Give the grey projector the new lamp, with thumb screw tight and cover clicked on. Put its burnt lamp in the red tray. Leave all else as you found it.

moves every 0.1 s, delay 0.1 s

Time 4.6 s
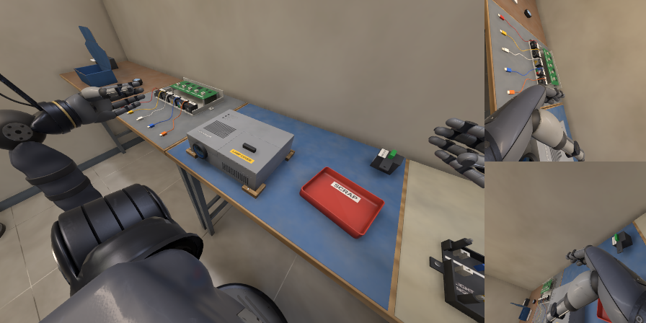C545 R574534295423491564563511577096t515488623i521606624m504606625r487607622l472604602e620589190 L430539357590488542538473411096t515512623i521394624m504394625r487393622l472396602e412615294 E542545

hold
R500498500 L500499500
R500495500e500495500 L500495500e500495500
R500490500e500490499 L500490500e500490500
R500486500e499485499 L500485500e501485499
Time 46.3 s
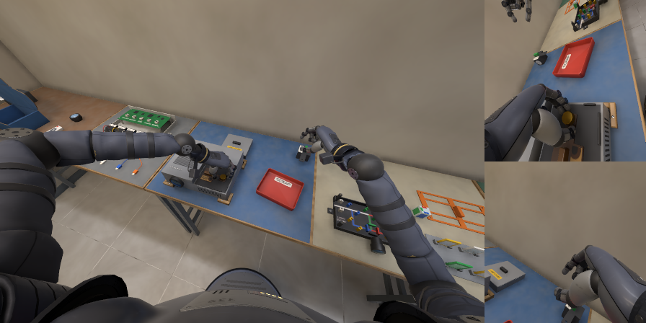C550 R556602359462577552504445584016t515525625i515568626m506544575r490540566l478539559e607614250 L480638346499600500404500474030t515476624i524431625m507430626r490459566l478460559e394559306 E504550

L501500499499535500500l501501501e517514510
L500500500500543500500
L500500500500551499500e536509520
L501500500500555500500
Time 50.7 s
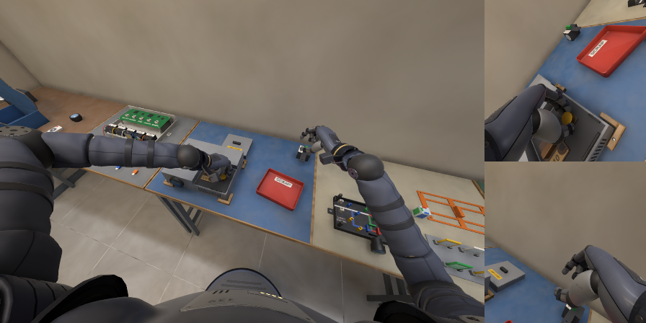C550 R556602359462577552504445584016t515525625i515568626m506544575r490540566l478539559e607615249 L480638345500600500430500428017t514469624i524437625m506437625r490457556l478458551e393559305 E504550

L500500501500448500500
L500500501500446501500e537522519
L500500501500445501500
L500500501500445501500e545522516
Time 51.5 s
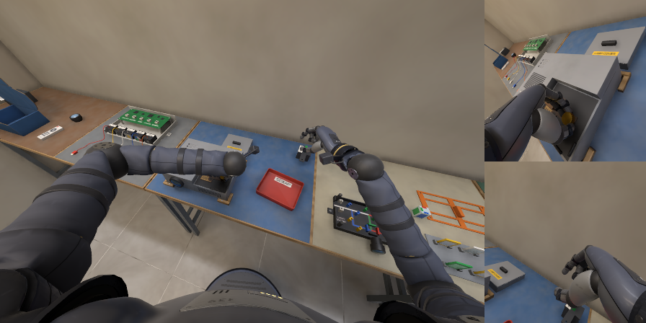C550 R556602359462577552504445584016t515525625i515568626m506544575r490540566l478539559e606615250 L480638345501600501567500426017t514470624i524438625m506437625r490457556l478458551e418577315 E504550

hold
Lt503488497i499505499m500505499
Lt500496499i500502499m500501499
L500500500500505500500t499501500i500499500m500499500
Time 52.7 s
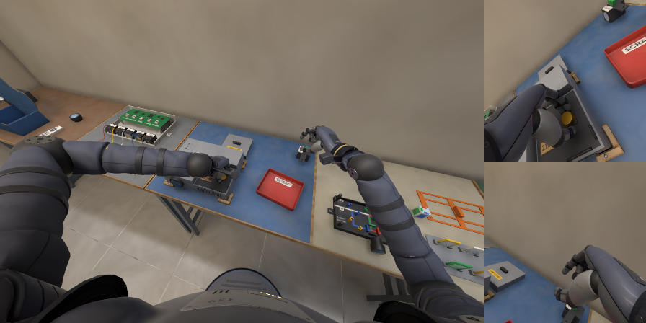C550 R556602359462577552504445584016t515525625i515568626m506544575r490540566l478539559e607615250 L481638345499600500459500409030t515476624i524432625m506431625r490459560l478460555e396563307 E504550

L500499500500538499500i500499500r500500502l500500502e500468503
L500499501500528499500r500500502
L500499501500521499500r500500502e513469509
L500500501500518500500l500500501e513477508
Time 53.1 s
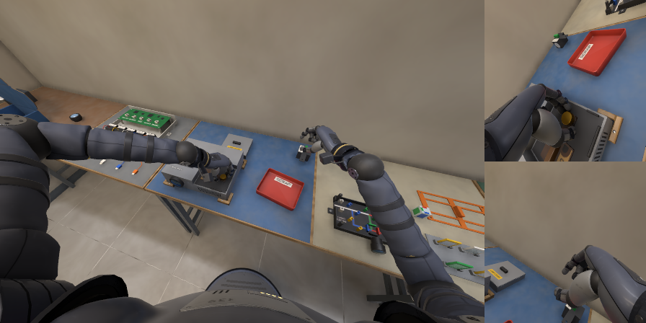C550 R556602359462577552504445584016t515525625i515568626m506544575r490540566l478539559e607615250 L480637345499600500417500445030t515476624i524431625m506431625r490459564l478460558e395550307 E504550

L499500502500518500500r500501501e505496503
L500500500500518500500
Re500499501 L500499500500521500500e491530495
L500500499500528500500e494542495
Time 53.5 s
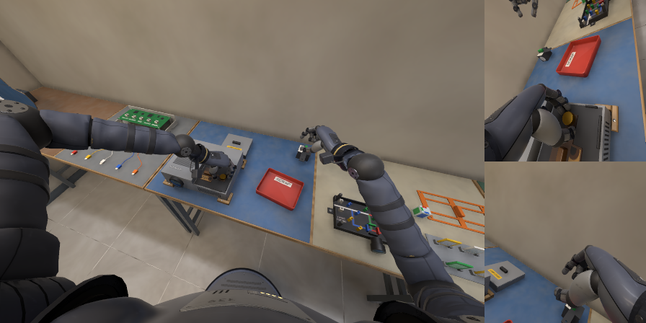C550 R556602359462577552504445584016t515525625i515568626m506544575r490540566l478539559e606615250 L480637346500600500405500469030t515476624i524430625m506431625r490460566l478461559e397547309 E504550

L499501499500533500500
L499500499500537500500
L501500500500545500500
L501500500500552500500
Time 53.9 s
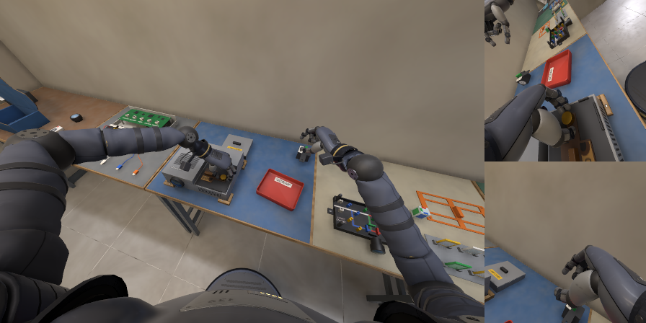C550 R556603359462577552504445584016t515525625i515568626m506544575r490540566l478539559e607615249 L480638345500600500400500509030t515476624i524430625m506431625r490460566l478460559e398562309 E504550

L501500500500554500500e544508522
L500500500500555500500
L500500500501555501500e549497519
L500500500501555501500
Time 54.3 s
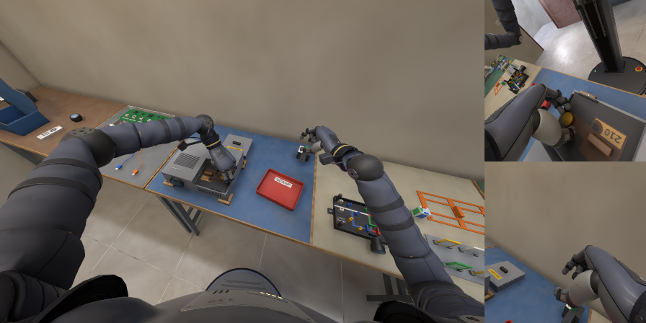C550 R556603359462577552504445584016t515525625i515568626m506544575r490540566l478539559e606615249 L480638345501600500443501582030t515476624i524430625m506431625r490460566l478460559e415567317 E504550

L499500501501555501500
L499500501501555502500e539492508
L499500501501555502500
L499499501501548501500
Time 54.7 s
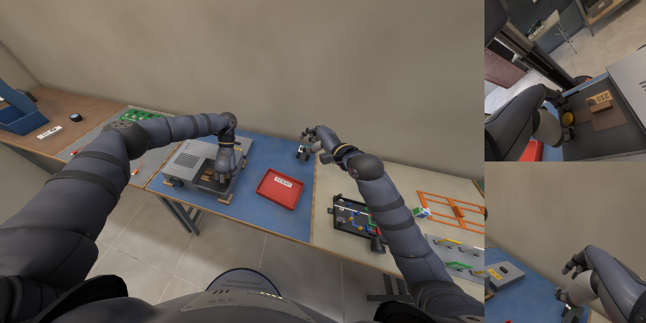C550 R556602359462577552504445584016t515525625i515568626m506544575r490540566l478539559e606615250 L480638345501600499522500597030t515476624i524430625m506431625r490460566l478460559e433565322 E504550

L499499501501527501500e510492502
L499500501
hold
hold
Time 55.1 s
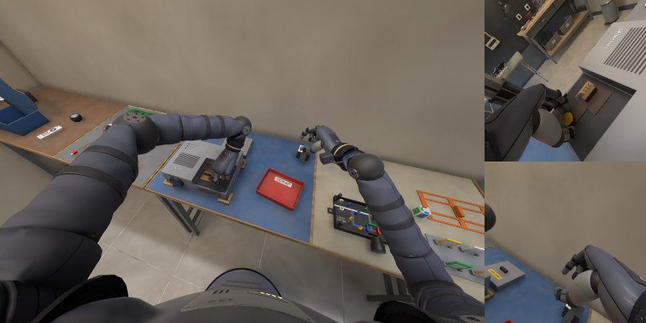C550 R556602359462577552504445584016t515525625i515568626m506544575r490540566l478539559e606615250 L480637345500600500562500578030t515476624i524430625m506431625r490460566l478460559e439561323 E504550

Lt500495500i500505500m500505500
L500500500500499500500i500509500
L500500500500498500500t500495500i500504500m500505500
L500500500500497500500t500495500i500504500m500505500
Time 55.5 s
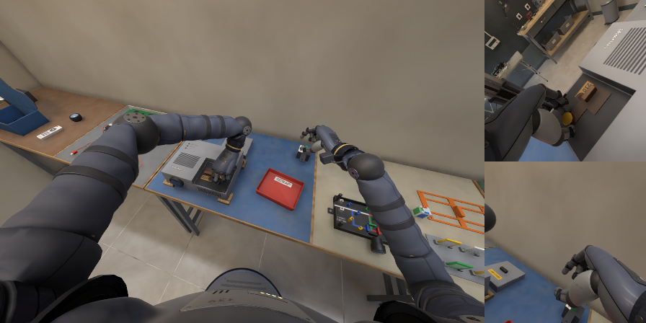C550 R556602359462577552504445584016t515525625i515568626m506544575r490540566l478539559e606615250 L480637345500600500562500579023t515473624i524435625m506434625r490460566l478460559e439562323 E504550

L500500500500496500500t500499500i499500500m500501500
L500500500500492500500t501495499i499503500m500502499r500500499l501500499
L500500500500475500500t501490497i499505499m500504498r500500497l501500497
L499500500500457500500t502489497e481507497
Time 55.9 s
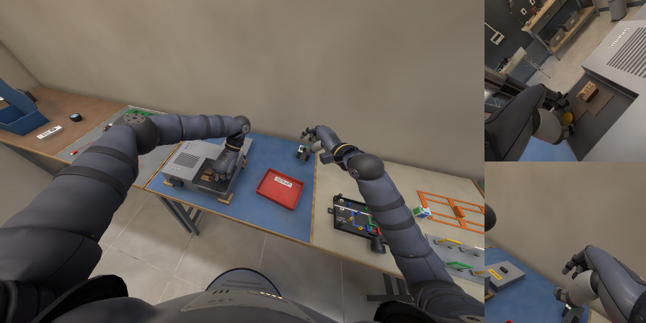C550 R556602359462577552504445584016t515525625i515568626m506544575r490540566l478539559e607615250 L480637345500600500555500583020t514471625i524436625m506436625r490460566l478460559e439562323 E504550

L499500500500448500500t502488497i499507498m500506498r500500497
L499500500500446500500i499507498r500500497l500500498e464504493
L499500499501446500500t502487497i499508498m499507498l500500498
L499500499501446500500t503485495i499509497r500500497l501499498
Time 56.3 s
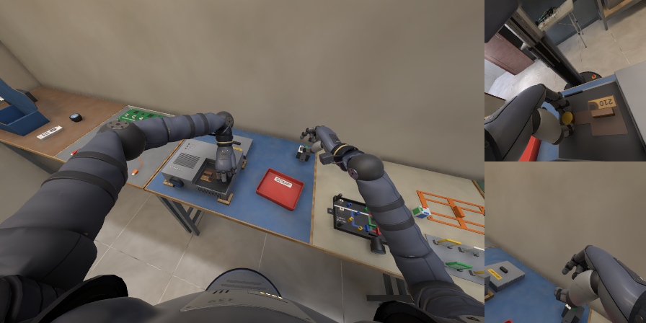C550 R556602359462577552504445584016t515525625i515568626m506544575r490540566l478539559e607615249 L480638345500600500486500599017t514470624i524437625m507437625r490460562l479460556e428565320 E504550

L499500500500446499500t503484495r500500497l501499498e452499483
L499500500500446499500l500499498
L499500500501446499500r500499498l500500498
L499500499501448499500e461487479
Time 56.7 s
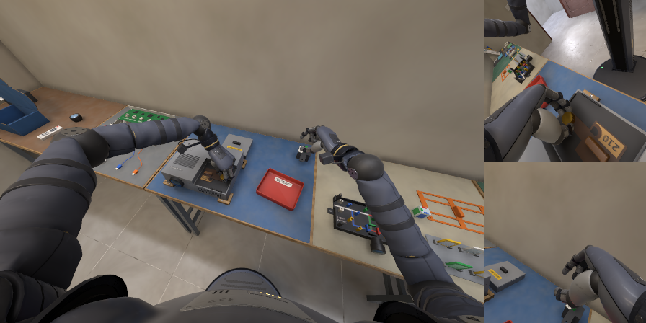C550 R556602359462577552504445584016t515525625i515568626m506544575r490540566l478539559e607615250 L480638346499600500418499557016t514469624i525438625m506438625r491460559l479459553e407565313 E504550

L500499499500456499500r499499499l500499498
L500500500500465500500e486477493
L500500500501469500500t504485496m500507497r499499499
L500500499501472500500
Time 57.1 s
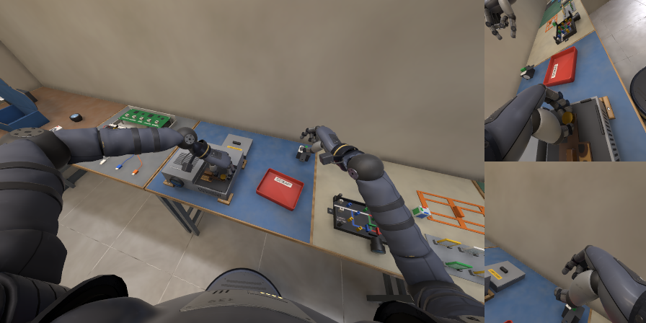C550 R556602359462577552504445584016t515525625i515568626m506544575r490540566l478539559e607615250 L480638346500600499400500500016t513469624i525438625m505438625r490459557l479459551e396558307 E504550

L500500499500476500500e504473503
L500500499499480500500i497509497r500498499
L500500499499481500500
L501500499500480500500e495509497
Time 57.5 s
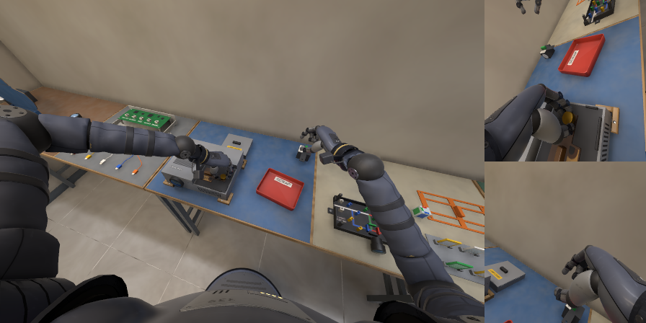C550 R556602359462577552504445584016t515525625i515568626m506544575r490540566l478539559e607615250 L480637346500600500408500461016t514469624i525438625m505438625r490459557l478458551e396548308 E504550

L500500499500478500500
L500500499500470500500
L500500500500461500500e498530497
L500500500500454500500
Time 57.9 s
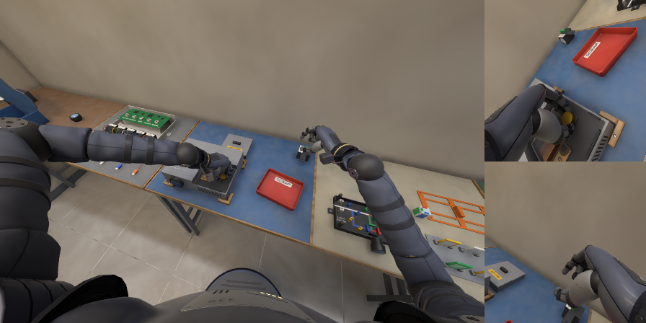C550 R556602359462577552504445584016t515525625i515568626m506544575r490540566l478539559e607615250 L480638345500600500425499434016t514469624i524438625m505438625r490457556l478458551e394555306 E504550

L501500500500449500500e522526512
L501500500500446500500
L500500501500445501500e541520520
L500500501500445501500
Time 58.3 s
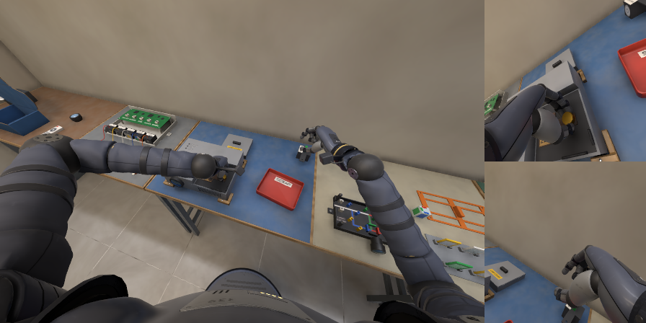C550 R556602359462577552504445584016t515525625i515568626m506544575r490540566l478539559e607615250 L480638345501600499485500401016t514470624i524438625m505438625r490457556l478458551e401566310 E504550

L500500500500445501500
L500499500500458501500e535517509
L500500500499480501500
L500500500499494501500
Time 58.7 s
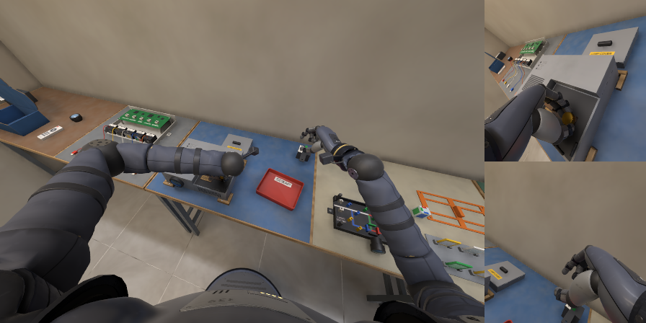C550 R556602359462577552504445584016t515525625i515568626m506544575r490540566l478539559e606615250 L480638345501600501565500424017t514470624i524438625m505439625r490457556l478458551e418575316 E504550

Lt505484495m501505498
hold
Lt502492498i499504499m500503499
L500500500500501500500t499500500i500501500m499500500
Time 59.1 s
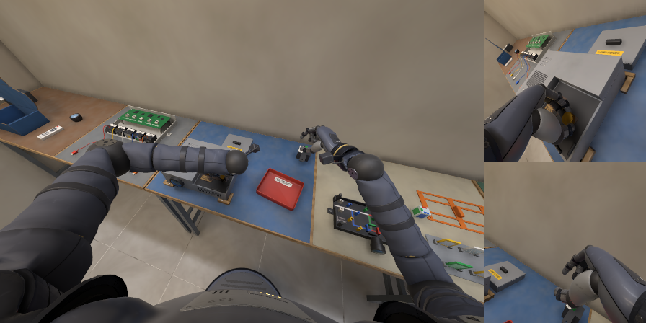C550 R556602359462577552504445584016t515525625i515568626m506544575r490540566l478539559e607615250 L480638345500600500569500427017t514470624i524438625m506438625r490457556l478458551e419575316 E504550

L500500501500514500500t500502500i500499500m499499500
L500500501500535500500t500503500i500497500m500497500
L499500500500550500500t500503500i500496500m500496500e461479489
L499500499500554500500t500504500i500495500m500494500r500501502l500501501
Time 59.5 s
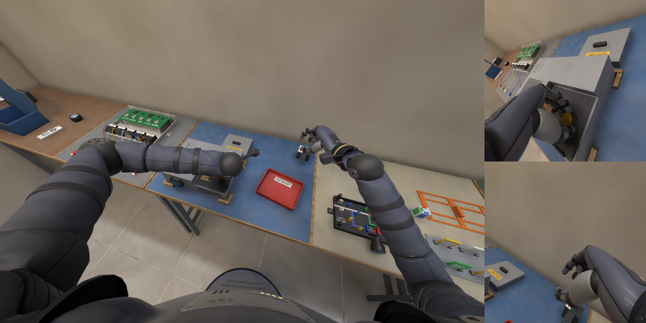C550 R556602359462577552504445584016t515525625i515568626m506544575r490540566l478539559e606615250 L480638346500600500548500412021t514473625i524437625m505437625r490457556l478458551e414573315 E504550

L499500499500555500500t501503500i500496500m500496500r500503503l500502505e459479481
L499500499500555500500t501501500m501497500r500501505l500501504
L500499499500551500500r500501503l501502504e473477485
L500499499499546499500r500500502l501501504
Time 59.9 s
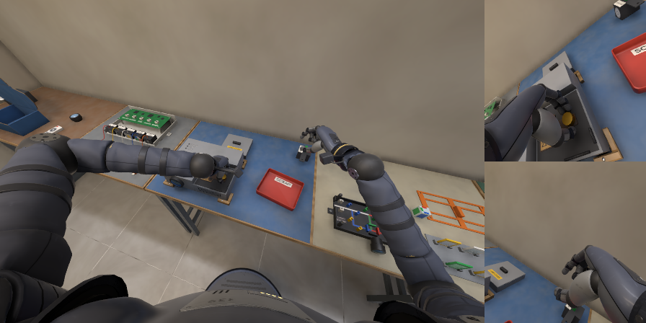C550 R556602359462577552504445584016t515525625i515568626m506544575r490540566l478539559e607615250 L480638345499600500468500405030t514476625i524431625m506431625r490459559l478460554e397563308 E504550

L500500500499542499500r500499504l501501504e496468500
L500499501500533499500r500500504
L500499501500523499500r500500502
L500500501500519500500r500500502l500500501
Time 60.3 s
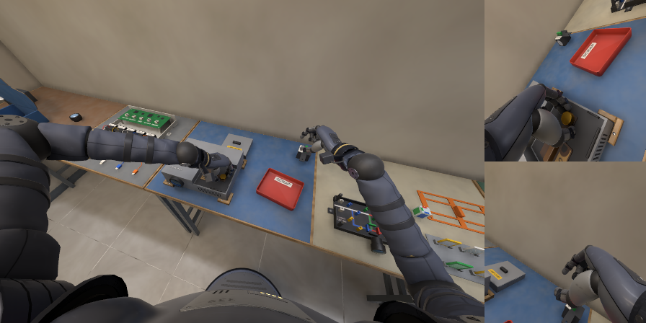C550 R556602359462577552504445584016t515525625i515568626m506544575r490540566l478539559e607615250 L480637345499600500419500442030t515476625i524431625m506431625r490459564l479461559e395551307 E504550

L499499501500518500500r500501501e510485506
L499499501500517500500
L500501500500518500500r500501501e492523496
Re500501501 L500501500500524500500e490539494
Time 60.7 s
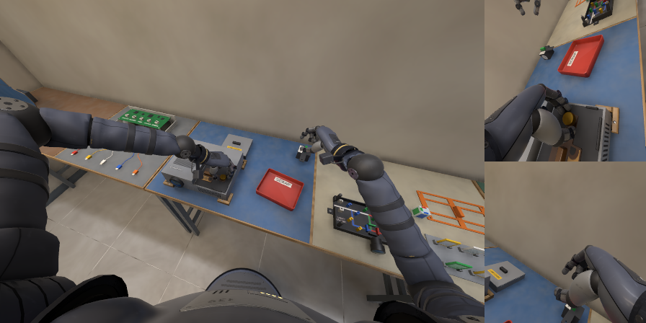C550 R556602359462577552504445584016t515525625i515568626m506544575r490540566l478539559e606615250 L480638346500600500406500466030t515476625i524431625m506431625r490460565l479461560e398546309 E504550

L499500500500530500500e494543494
L499499500500534500500e504537499
L500500499500540500500
L501500499500548500500
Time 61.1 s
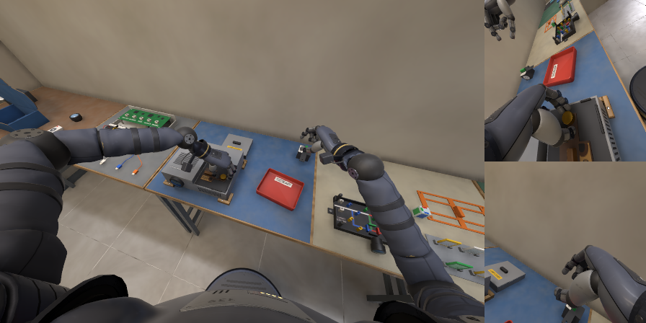C550 R556602359462577552504445584016t515525625i515568626m506544575r490540566l478539559e607615250 L480637346500600500400500507030t515476625i524431625m506431625r490460566l479461560e397562307 E504550

L501500500500553500500e540508522
L501500500500555500500
L500500500500555501500
L500500500500555501500e551496518
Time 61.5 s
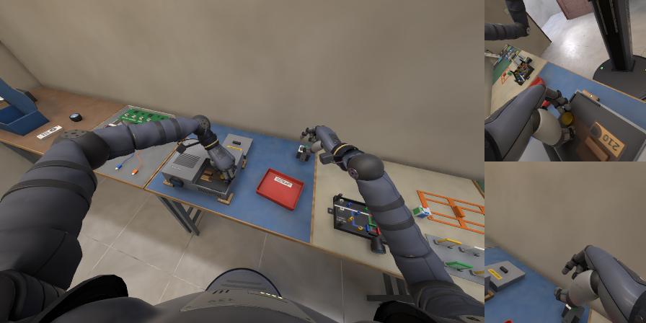C550 R556602359462577552504445584016t515525625i515568626m506544575r490540566l478539559e606615250 L480637345501600500434500575030t515476625i524431625m506431625r490460566l479461560e412567315 E504550

L500500500501555501500e548489515
L499499501501555501500
L499500501501555501500e535491507
L499500501501554501500
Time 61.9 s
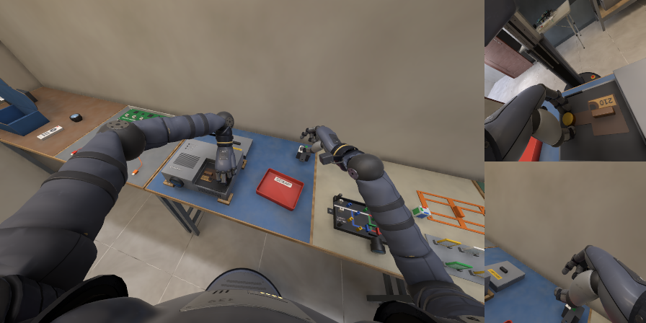C550 R556602359462577552504445584016t515525625i515568626m506544575r490540566l478539559e606615250 L480638345501600499510501599030t515476625i524431625m506431625r490460566l479461560e431565321 E504550

L499500501501540501500
L499499501501518501500
hold
hold
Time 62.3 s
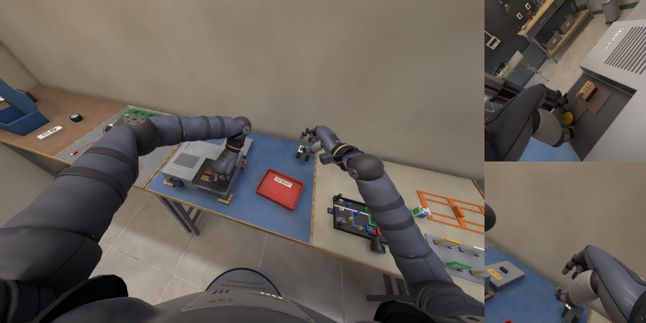C550 R556602359462577552504445584016t515525625i515568626m506544575r490540566l478539559e606615250 L480637345501600499562500579030t515476625i524431625m506431625r490460566l479461560e439563323 E504550

Lt500498500i500501500m500501500
Lt500494500i500505500m500505500
L500500499500498500500
Lt500495500i500505500m500505500
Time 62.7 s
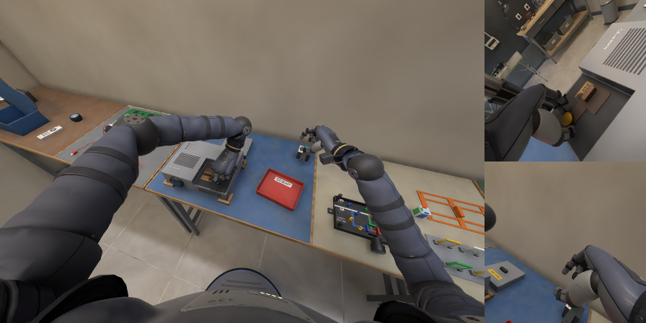C550 R556602359462577552504445584016t515525625i515568626m506544575r490540566l478539559e606615250 L480637346500600500562500578026t515474625i524432625m506432625r490460566l479461560e439562322 E504550

L500500500500497500500t501500500i500505500m500505500
L500500500500496500500t501496499i500501500m500501500
L500500500500493500500t501490497i499503498m500503498r500499498l500499498e499499500
L500501500500475500500t502484495i499506498m500505497r500500497l501500497
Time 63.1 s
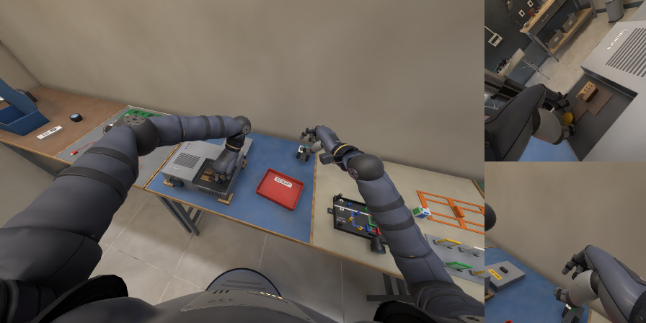C550 R556602359462577552504445584016t515525625i515568626m506544575r490540566l478539559e607615250 L480637345500600500559500581020t515472625i524437626m506437626r490460566l479461560e439563322 E504550

L500500500500456500500t502484495i499506498r500500497l501499497e481506497
L499500500500448500500i499508498m500506498r500500497l501499497
L499500499500446500500r500500497e464505493
L499500499500446499500r500500497l500500498
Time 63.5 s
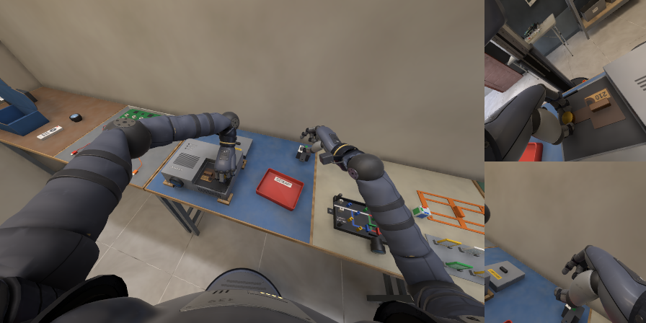C550 R556602359462577552504445584016t515525625i515568626m506544575r490540566l478539559e606615249 L480637345500600500517500599017t515469624i524437625m506437625r490460563l479460557e431565321 E504550

L499500499500447499500r500500497l500500498e453502486
L499500499500447500500
L500500499500446500500r500499497l500499498e453496480
L500500499501446500500
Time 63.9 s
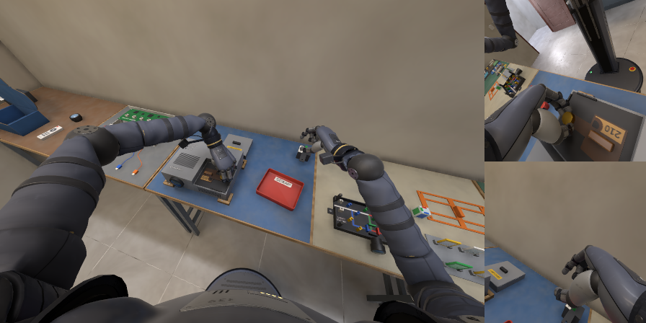C550 R556602359462577552504445584016t515525625i515568626m506544575r490540566l478539559e606615249 L480638346499600500432500573017t514469624i524437625m507437625r490460559l479460554e412566316 E504550

L500500499501448499500
L500500499501456499500t504485496r499499499l500499498e473482485
L500500500501465500500
L500500500500470500500e494475498
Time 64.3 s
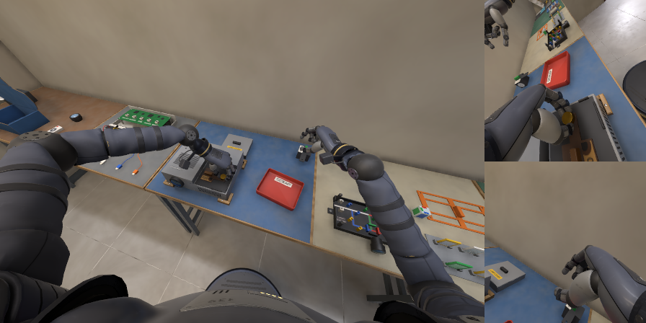C550 R556602359462577552504445584016t515525625i515568626m506544575r490540566l478539559e607615250 L480637346500600500400500506017t514469624i524437625m507437625r490459557l478459552e397561308 E504550

L500500500500472500500r500498499
L500500500500476500500
L500500499500479500500e505481503
L501500499500479500500
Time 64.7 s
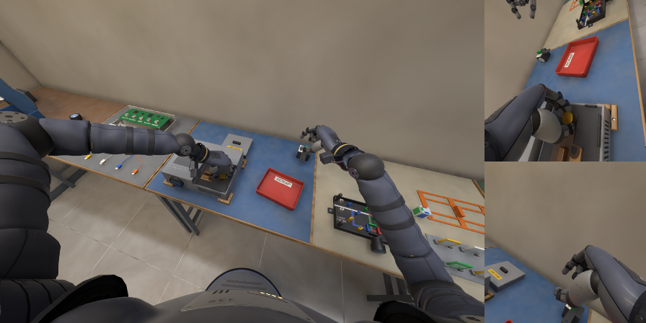C550 R556602359462577552504445584016t515525625i515568626m506544575r490540566l478539559e606615250 L480637346500600500406500465017t515469624i524437625m507437625r490457556l478458551e395550307 E504550

L501500499500479500500
L500500499500476500500
L500501499500468500500
L501500500500460500500e501529499
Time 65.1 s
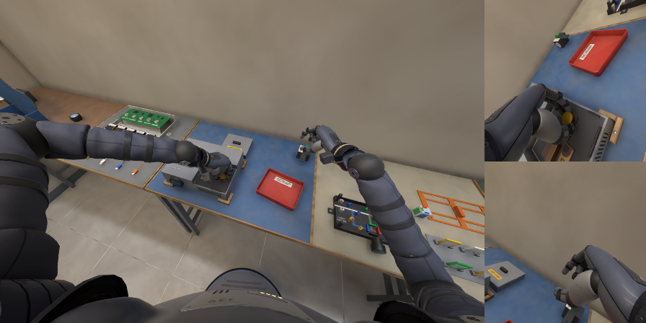C550 R556602359462577552504445584016t515525625i515568626m506544575r490540566l478539559e607615250 L480637345500600500423500437017t514469624i524437625m507437625r490457556l478458550e394552306 E504550

L500500500500453500500
L501500501500448500500e525524514
L501500501500445500500
L500500501500445501500e541522519
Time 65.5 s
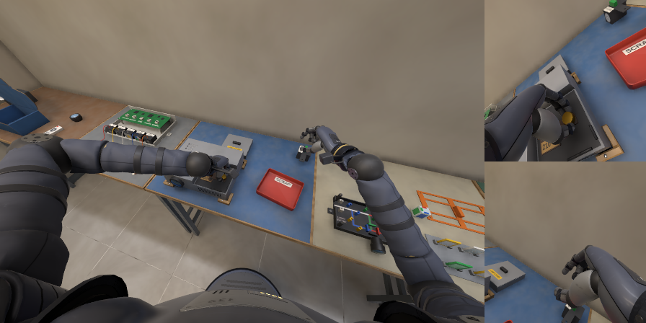C550 R556602359462577552504445584016t515525625i515568626m506544575r490540566l478539559e607615250 L480637345500600500470500405017t514469624i524437625m507437625r490457556l478458550e399564308 E504550

L500500501500445501500
L500500501500446501500e544520514
L500500500500462501500
L500500500499483501500
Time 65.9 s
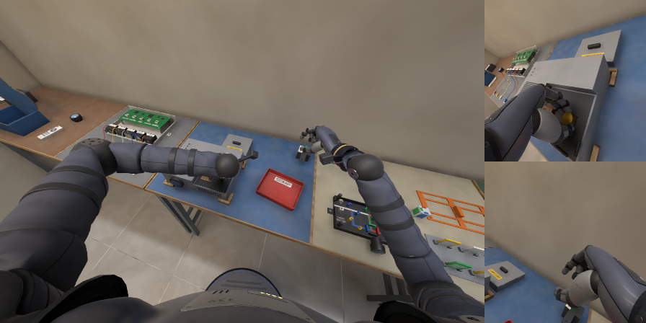C550 R556602359462577552504445584016t515525625i515568626m506544575r490540566l478539559e606615250 L480637346501600501557500418017t514470624i524438625m507438625r490457556l478458550e416574315 E504550

hold
Lt505485496
Lt505486496i498506498m499505498
L500500501500501501500t502494498i499503499m500502499
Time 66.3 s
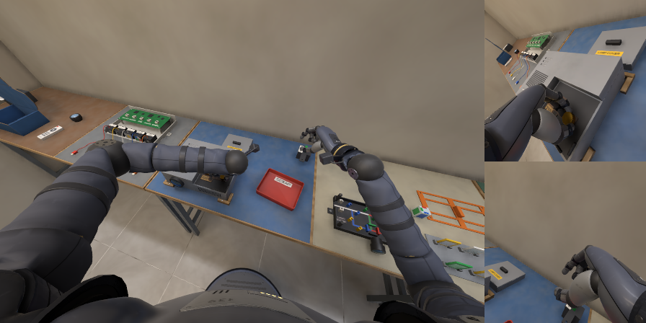C550 R556602359462577552504445584016t515525625i515568626m506544575r490540566l478539559e607615250 L481637345501600500568500427017t514470624i524438625m507437625r490457556l478458550e419575316 E504550

L500500501500502501500t499500500i501500500m500499500
L499500501500517500500t499502500i501498500m501498500
L499500501499539500500t500502500i500497500m500497500
L499500500499551500500t500503500i500495500m500496500e459478488
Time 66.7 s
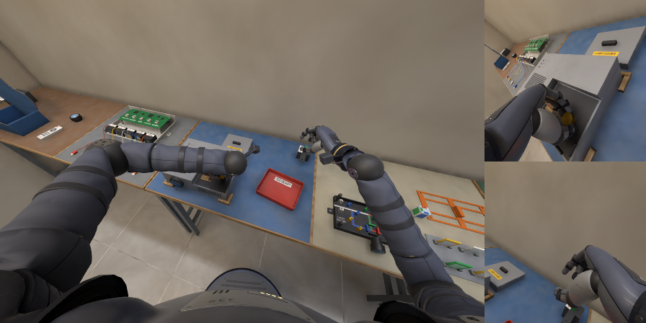C550 R556602359462577552504445584016t515525625i515568626m506544575r490540566l478539559e606615250 L480637346500600500560500420020t514472625i524437625m506436625r490457556l478458550e417574315 E504550

L499500499500555500500t500504500i500495500m500496500r500501502l500501501
L499500499500555500500i500497500r500502506l501502505e459478481
L499500499500555500500t501502500m500498500r500501504l500502504
L500500499500551499500t501500500r500502506l501501506e475476486
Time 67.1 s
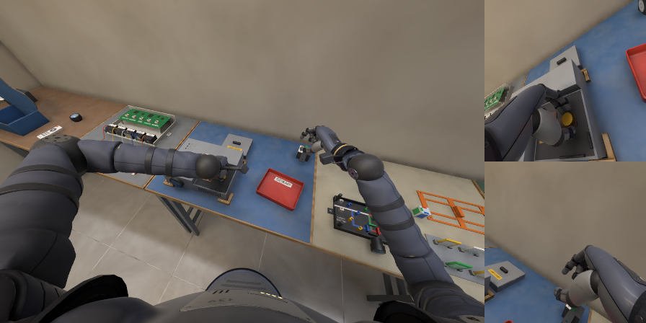C550 R556602359462577552504445584016t515525625i515568626m506544575r490540566l478539559e607615250 L481637346499600500484500401029t514476625i524431625m507432625r490458558l478459552e400565309 E504550

L500500499499545499500r500501505
L499499500499540499500l501500504
L500499501500531499500l500500502
L500499501500523499500r500500501e512473508
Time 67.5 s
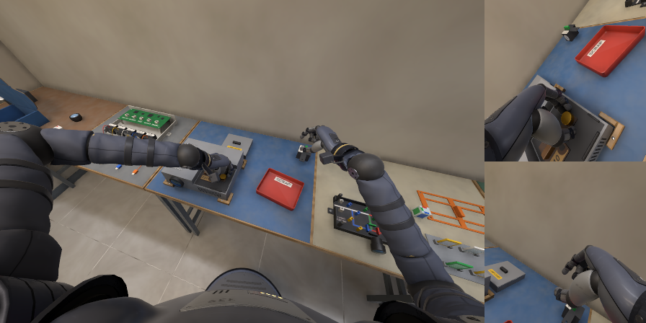C550 R556602359462577552504445584016t515525625i515568626m506544575r490540566l478539559e607615250 L480637345499600499424499435030t515476625i524431625m507431625r490459565l479460558e394554306 E504550

L500500500500519500500
L500499501500518500500e508491505
L500500501500518500500e496512498
Re500501501 L500500500500521500500e491528495
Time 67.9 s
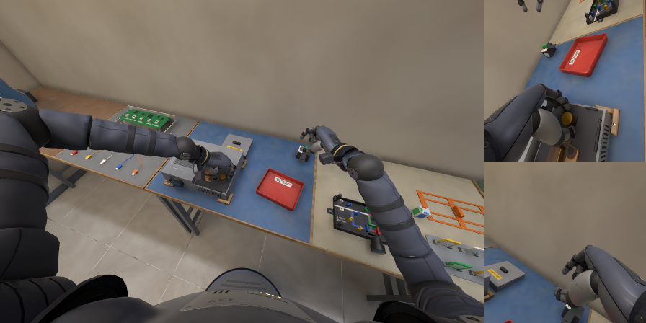C550 R556602359462577552504445584016t515525625i515568626m506544575r490540566l478539559e606615250 L480638345499600500409499458030t515476625i524431625m507431625r490459566l478461559e398546309 E504550

L499501499500527500500e492537494
L499500500500532500500e500541497
L500500500500536500500
L500500500500543500500
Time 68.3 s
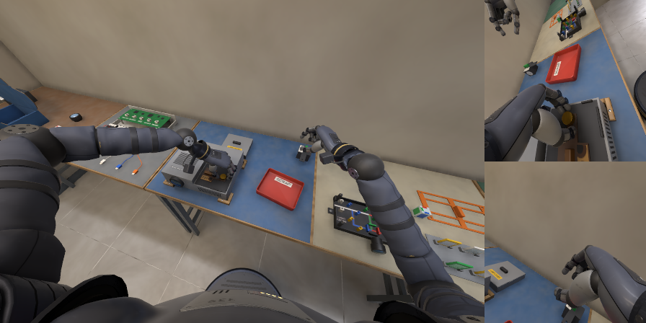C550 R556602359462577552504445584016t515525625i515568626m506544575r490540566l478539559e607615250 L480637346499600500400499500030t515476625i524431625m507431625r490459566l478461559e396560307 E504550

L501500500500550500500
L501500500500554500500
L500500500500555500500e548503522
L500500499500555501500
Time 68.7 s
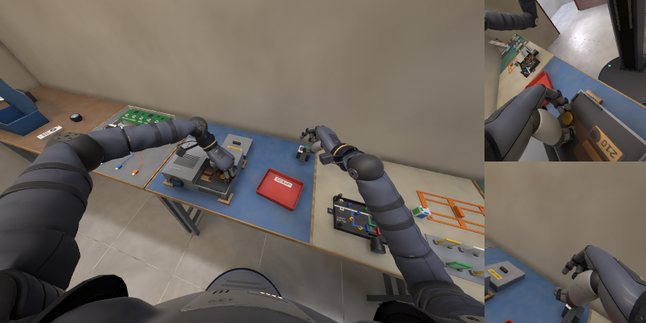C550 R556602359462577552504445584016t515525625i515568626m506544575r490540566l478539559e606615250 L480637345500600500425500566030t515476625i524431625m507431625r490459566l478461559e409568314 E504550

L500499500501555501500e547492516
L500500500501555501500e545489513
L499500501501555501500
L499500501501555501500e532490506
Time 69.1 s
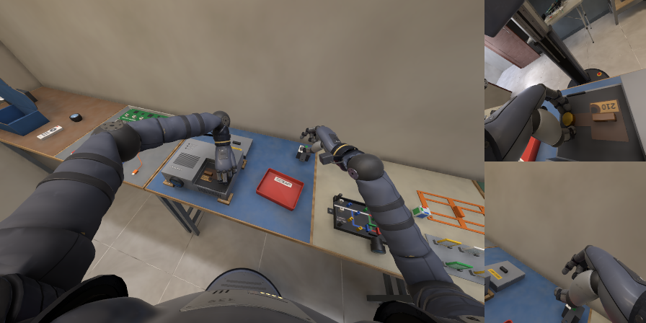C550 R556602359462577552504445584016t515525625i515568626m506544575r490540566l478539559e606615250 L481637345501600500498500600030t515476625i524431625m507431625r490459566l478461559e429566321 E504550

L499500501501551502500
L499499501501532502500
hold
hold
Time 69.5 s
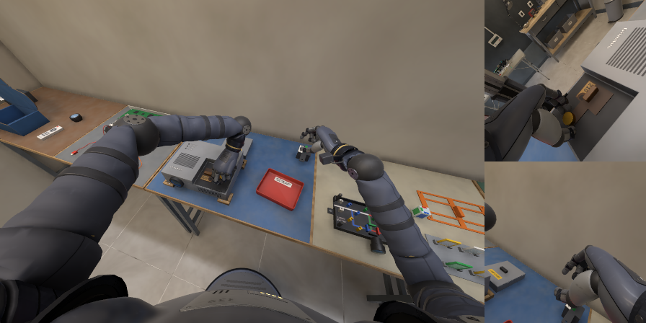C550 R556602359462577552504445584016t515525625i515568626m506544575r490540566l478539559e606615250 L480637345500600500562500579030t515476625i524431625m507431625r490459566l478461559e439562323 E504550

L499500500500500500500
L500500500
Lt500495500i500504500m500503500
L500500500500499500500t500494500m500504500
